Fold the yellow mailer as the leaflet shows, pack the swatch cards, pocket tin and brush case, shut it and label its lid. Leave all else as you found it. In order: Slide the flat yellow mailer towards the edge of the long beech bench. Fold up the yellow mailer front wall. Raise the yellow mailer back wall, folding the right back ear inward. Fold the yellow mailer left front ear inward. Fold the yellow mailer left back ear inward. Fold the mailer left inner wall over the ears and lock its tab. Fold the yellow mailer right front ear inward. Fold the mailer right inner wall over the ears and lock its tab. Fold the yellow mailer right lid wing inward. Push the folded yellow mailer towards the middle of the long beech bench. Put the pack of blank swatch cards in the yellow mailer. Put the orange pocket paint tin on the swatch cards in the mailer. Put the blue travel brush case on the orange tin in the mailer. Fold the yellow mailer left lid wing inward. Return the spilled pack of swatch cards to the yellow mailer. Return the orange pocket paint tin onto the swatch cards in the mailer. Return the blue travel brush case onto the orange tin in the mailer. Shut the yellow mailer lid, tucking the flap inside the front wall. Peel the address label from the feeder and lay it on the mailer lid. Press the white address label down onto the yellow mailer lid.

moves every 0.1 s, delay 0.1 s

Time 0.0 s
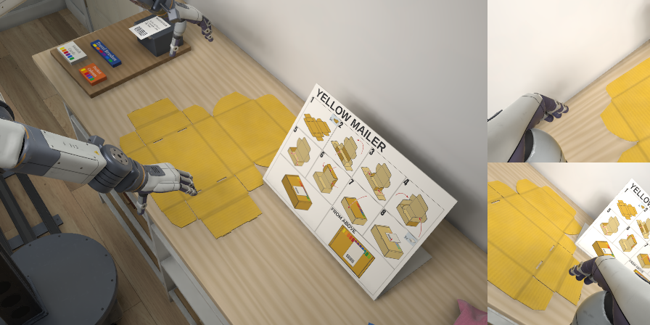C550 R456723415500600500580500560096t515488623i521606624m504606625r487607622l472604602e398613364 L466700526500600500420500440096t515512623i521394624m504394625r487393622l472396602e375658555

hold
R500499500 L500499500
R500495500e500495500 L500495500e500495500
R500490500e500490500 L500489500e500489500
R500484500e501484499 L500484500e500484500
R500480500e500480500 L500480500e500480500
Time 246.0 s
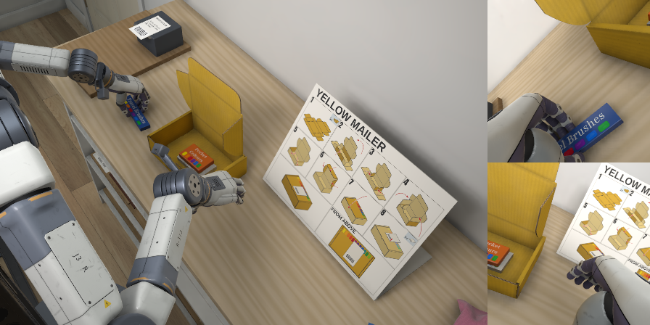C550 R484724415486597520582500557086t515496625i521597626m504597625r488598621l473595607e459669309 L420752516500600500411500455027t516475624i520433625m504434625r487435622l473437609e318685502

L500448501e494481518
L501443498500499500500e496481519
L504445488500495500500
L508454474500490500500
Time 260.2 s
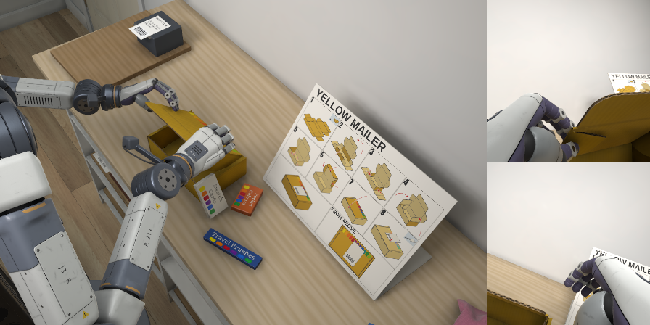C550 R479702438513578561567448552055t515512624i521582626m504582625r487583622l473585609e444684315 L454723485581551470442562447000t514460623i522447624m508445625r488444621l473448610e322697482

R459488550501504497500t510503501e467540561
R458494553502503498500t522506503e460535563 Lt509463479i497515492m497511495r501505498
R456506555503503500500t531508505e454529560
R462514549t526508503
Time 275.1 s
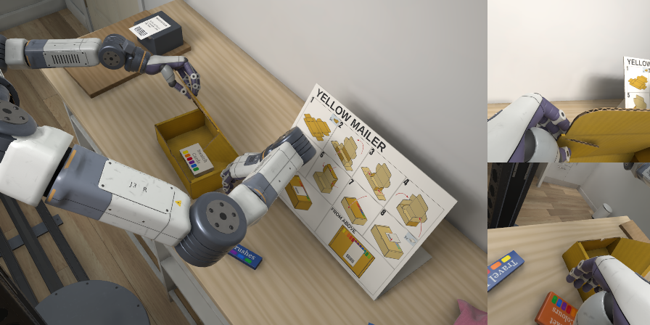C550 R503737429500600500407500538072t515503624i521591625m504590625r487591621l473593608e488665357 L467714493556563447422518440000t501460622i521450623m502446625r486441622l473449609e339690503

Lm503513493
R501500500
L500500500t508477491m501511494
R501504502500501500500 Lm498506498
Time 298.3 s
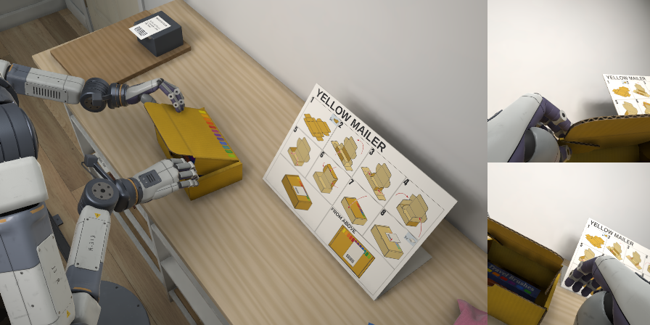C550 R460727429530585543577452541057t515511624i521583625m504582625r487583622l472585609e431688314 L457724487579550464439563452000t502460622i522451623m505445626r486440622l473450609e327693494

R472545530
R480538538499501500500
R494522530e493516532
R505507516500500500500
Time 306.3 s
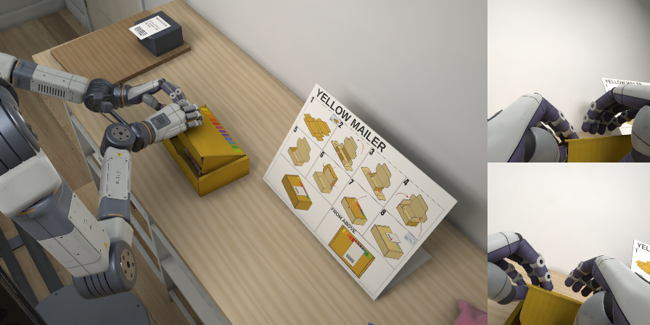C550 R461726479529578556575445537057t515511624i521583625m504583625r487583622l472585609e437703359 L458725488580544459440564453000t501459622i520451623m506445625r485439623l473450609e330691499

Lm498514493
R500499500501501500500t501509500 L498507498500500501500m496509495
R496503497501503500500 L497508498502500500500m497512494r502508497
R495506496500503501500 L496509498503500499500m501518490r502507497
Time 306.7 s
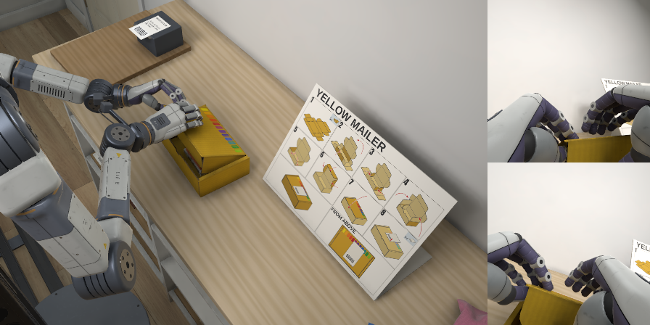C550 R461726478530577556575445537056t515512624i521583625m504583625r487583622l472585609e437703359 L458725488580544459440565453000t500459622i520451623m504445626r485439623l473450609e330691499

R496506497498502502500 L496509498503500498500
R499504499497502504500 L496508498503500497500
R500503500496502505500t500504500 L495508498503500497500
R501502500496501505500 L495509497503500498500
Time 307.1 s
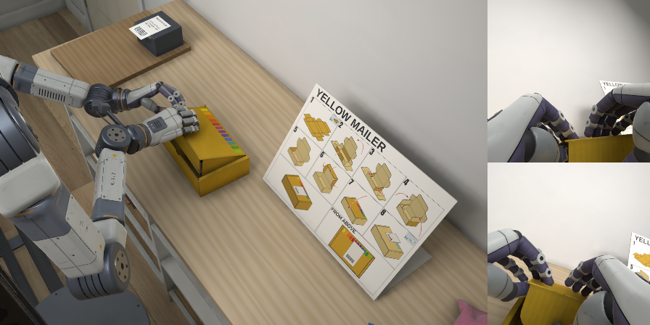C550 R459729477528580553578449535053t516515624i521583625m504583625r487583622l472585609e434704359 L457727488582541461444570456000t500460622i520451623m505445626r486440622l473450609e330692498

R501501500496501505500t500503500 L495512497
R501502500496501507500t500503500 L495512497
R503502501496500509500e507499506
R503502502496500508500
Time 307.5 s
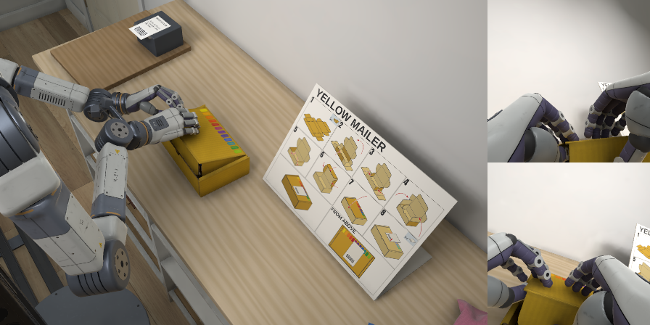C550 R458730476522585547583458537056t515512625i521583625m504583625r487584622l472585609e434704361 L456729487584540462446573457000t500460622i520452623m505445626r486439622l473450609e331693497

Rr500498500
hold
Rt501505499m500499500r500497500
hold
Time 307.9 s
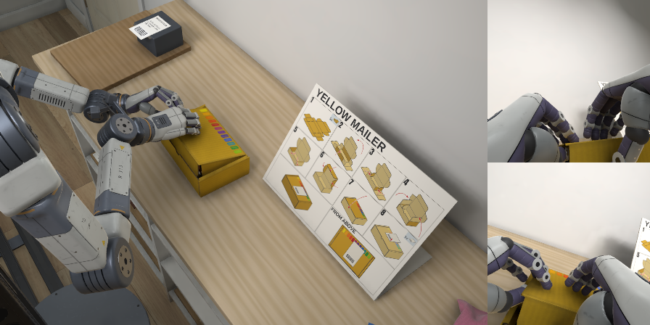C550 R459730477518588545585463539057t515511625i521583625m504583625r487585622l472585609e436704362 L456729487584540462446573457000t500460622i520452623m505445626r486439622l473450609e331693497

Rr500496500
hold
Rm500498500 Lt516469486i500508496m500515491r501507498
Rt501507500r500495500 L498504499t508485495i500504498m500507496r500503499
L498502499499500501500t500501500i500499500m500499500r500499500
Lt500503500i500497500m500497500r500497500l500497500
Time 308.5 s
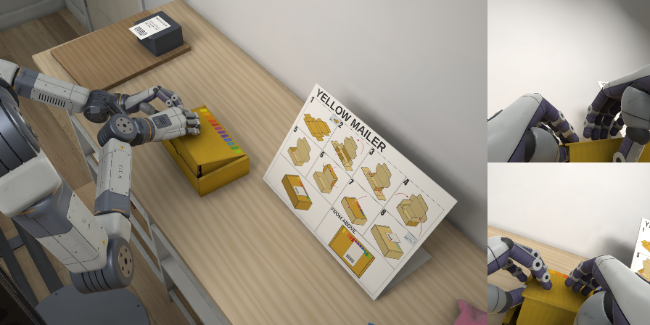C550 R459730477518588545585463539058t515510624i521583625m504583625r487584622l472585609e436704362 L456729487584540462446573457000t500460622i520452623m505445625r486438623l473450609e331693496

Lt501504500i500495500m500495500r500496500l500495500
Rt501508500r500495500 Lt507513501i500485501m500487500r500488499l500482500
L500501501t513513502i501481502m499487500r500489499l500483500
Rr500494500 L497499506t516512502i501486502m499492500r502493499l500488500
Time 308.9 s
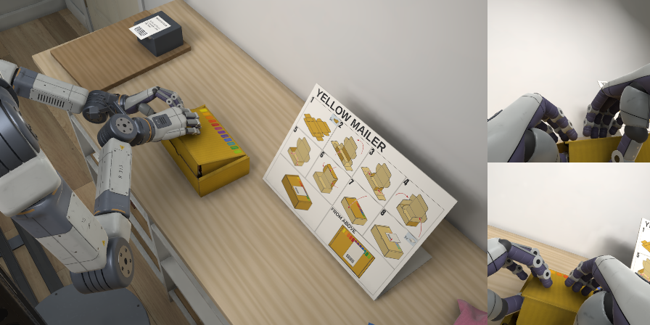C550 R459730477518588545585463539057t515510624i521583625m504583626r487584622l472585609e436704362 L455730487583540462446572457017t501470622i520442623m505436625r486430622l472439610e330693496

Rm500498499 L492498514t517508501i501494501r502503500l500494499
Rt501509499 L487497518t516505501m500501500
L485497519500500500500t512501500m500501500l500498500
Rr500493499 L485497520r500502500
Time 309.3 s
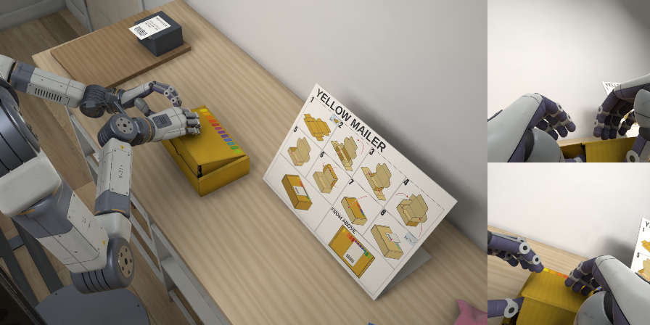C550 R459730477518588545584463539057t515511624i521583625m504582625r487584622l472585609e436704362 L451729492583540462446572457034t520480624i521432625m504431625r488430622l472430609e328691499

Rt500509500m500499500 L485497520t496496500
L490498514t492495501
hold
L500500501
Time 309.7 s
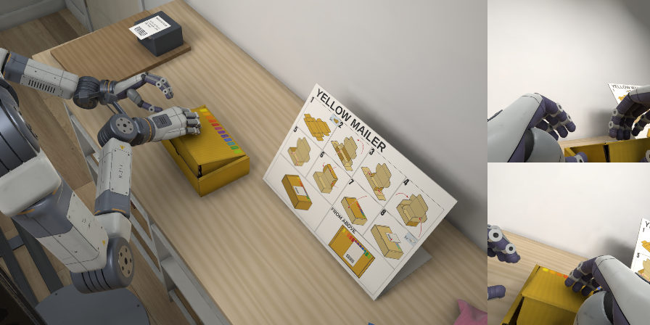C550 R459730477518588545584463539056t515511624i521583625m504582625r487584621l472585609e436704362 L446727499583540462446572457030t518476625i521432625m504431625r488431622l472429609e324687503

Rr501492499 Lt498499500
hold
R500502500498500503500m500499501 L498495503501499503500
R498506499492501509500r500492500 L490479511502496513500
R495509498488502514500t501508499 L481463520504492522500
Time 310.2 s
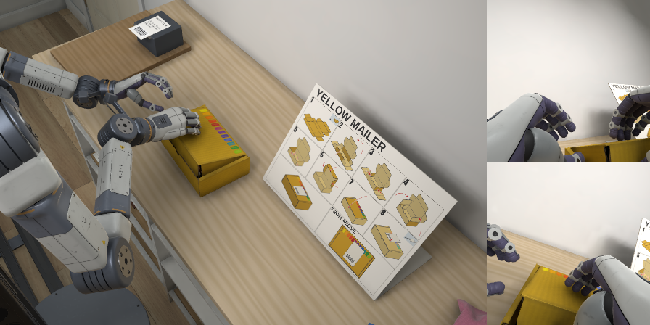C550 R459731477517588544585464539056t515512625i521583625m504582625r488583621l472585609e436704362 L446727499583541462445572457029t515475625i521432625m504431625r488431622l472429609e323686504

R493510497487502513500r499493500 L475457529507490524500
R493510496489501509500t501506499m499499500e502499511 L472462537509488519500
R496511497t501502500m500501500e502499506 L473475547511487509500
R500510499498500502500t500495501r499499500 L474486554514487500500
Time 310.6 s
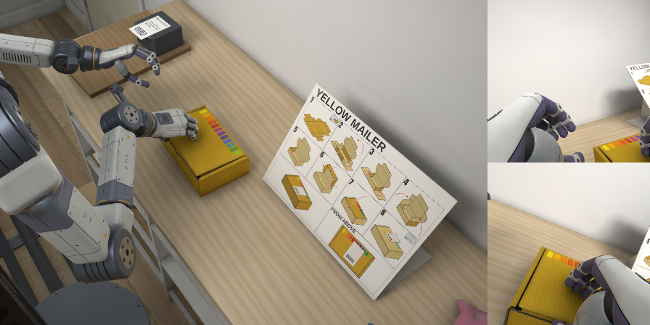C550 R456734475503596529590484542048t515519624i521583625m504582626r488578621l472585609e436704367 L436712511571566477432557454029t515475625i521432625m504432625r488431622l472429609e306678502

R500507500t500493501r500502500 L476493558515487495500
Rr500505501 L477496559515487493500
Rt500496500r500506501 L477497559515487493500
Rr500507501 L478498558515488493500
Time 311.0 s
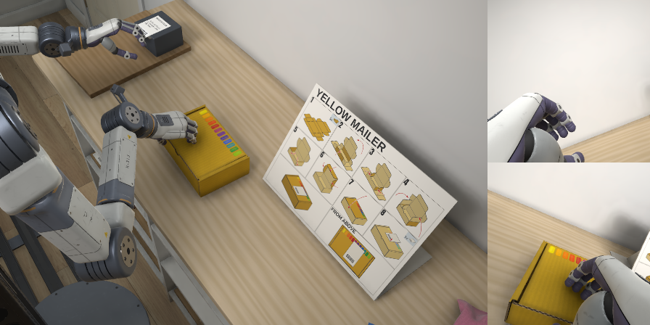C550 R456736475503596528590486542055t515513625i521583625m504583625r488577621l472585609e436704368 L426708534575566504443568455029t515475625i521432625m504432625r488431622l472429609e300678496

Rm499499500r500508501 L477503559515487493500
Rr499507501 L478511556515487495500
L479525551513487497500
Rr499504500 L481537546511488499500
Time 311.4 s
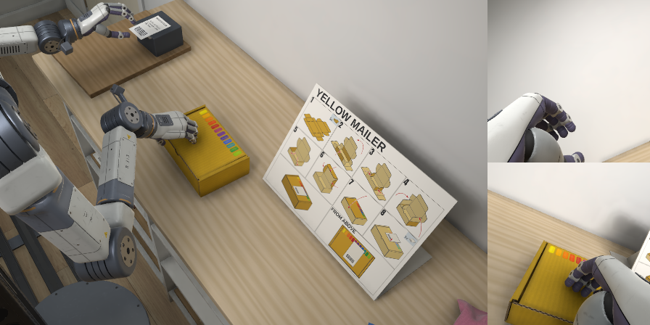C550 R456736475503596527590485542056t515511624i521583625m504583625r488582622l472585609e436704368 L416709559578555530457582462029t515475625i521432625m504432625r488431622l472429609e302681494

Rm500499500r499504500 L483547540509489501500
L486544533507491502500
L492528519504494502500
R501504500m500499501
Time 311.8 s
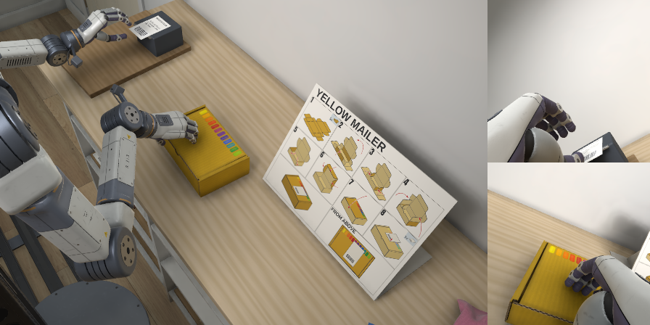C550 R456736475503596527590485542056t515511624i521583625m504583625r487584621l472585609e436704368 L408725576572550549462587468029t515475625i521432625m504432625r488431622l472429609e313688494

hold
Rr500501501
Rm500499501 L501501501
L507506507
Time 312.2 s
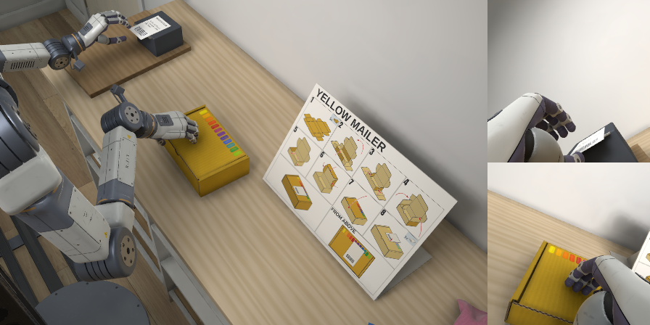C550 R456736475503596528590485542056t515511624i521583625m504583625r487585622l472585609e436704368 L407727577570550551462587468029t515475625i521432625m504432625r488431622l472429609e314689494

Rr500499500 L515514514499501500500
L519515517
Rr500498500 L517510515
L511504509
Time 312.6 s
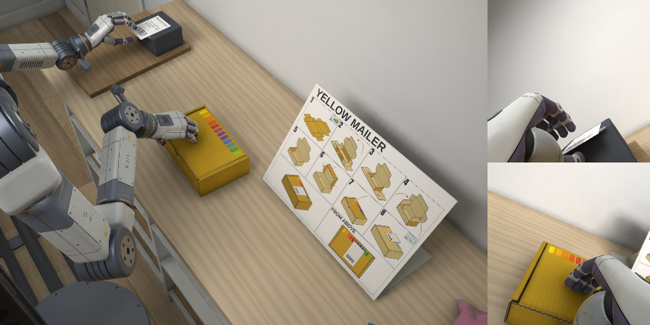C550 R456736475503596528590485542056t515511624i521583625m504582625r487585622l472585609e436704368 L412731582571550550462587468029t515475625i521432625m504432625r488431622l472429609e322690498

hold
Rr501498500 L501501501
Rm499501501
hold
